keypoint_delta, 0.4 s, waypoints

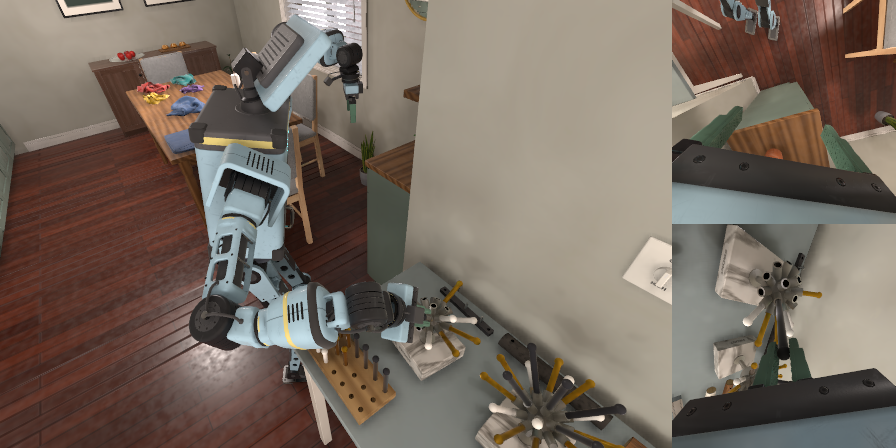R 157 660 456, 64 69 34, 20 -58 79, 16. L 29 525 1298, 0 100 0, -8 0 100, 110. Base. Camera 1742, -4 64 77, 100 6 0

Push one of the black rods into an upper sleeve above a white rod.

R498501503504490512498508487 L500500500
